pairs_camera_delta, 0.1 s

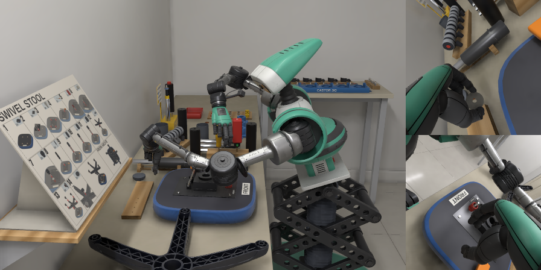R 93 23 1735, 3 94 34, 16 33 -93, 41, tips 15 19 125, 24 74 125, 6 75 126, -10 40 66, -22 39 60. L -193 142 1780, -7 93 36, -4 36 -93, 17, tips 15 -24 124, 15 -68 125, 7 -45 63, -10 -42 56, -22 -42 51. Base. Camera 777, -2 -95 -32

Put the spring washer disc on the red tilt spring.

R: position x=+0 y=+0 z=+0 grip=-1 thumb thumb_x=+0 thumb_y=+0 thumb_z=+0 index index_x=+0 index_y=+0 index_z=+0 middle middle_x=+0 middle_y=+0 middle_z=+0 ring ring_x=+0 ring_y=+1 ring_z=+0 little little_x=+0 little_y=+0 little_z=+0 | L: position x=+34 y=-22 z=-20 rotation rx=+2.9 ry=+3.9 rz=-4.6 grip=-15 thumb thumb_x=+1 thumb_y=-12 thumb_z=-3 index index_x=+2 index_y=+11 index_z=-3 middle middle_x=+0 middle_y=+0 middle_z=+0 ring ring_x=+0 ring_y=+0 ring_z=+0 little little_x=+1 little_y=+1 little_z=+1 | base forward=+0 left=+0 turn_left=+0.0
